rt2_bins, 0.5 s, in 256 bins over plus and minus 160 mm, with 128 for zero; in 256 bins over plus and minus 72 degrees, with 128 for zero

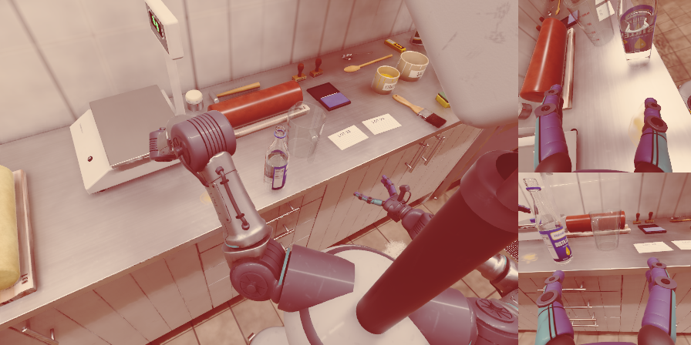R 364 -27 120, 66 73 -17, 74 -67 0, 83, tips 0 -50 96, 8 49 96, -8 49 97. L 327 389 150, 64 -45 -62, -75 -51 -41, 83, tips 0 50 96, 8 -49 97, -8 -50 97. Camera -197 140 759, 62 15 -77, 28 -96 4

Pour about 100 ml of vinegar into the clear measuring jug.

0 128 128 128 128 128 128 0 128 128 128 128 128 128 128 128 128 128 71 112 73 124 154 0 128 128 128 128 128 128 128 128 128
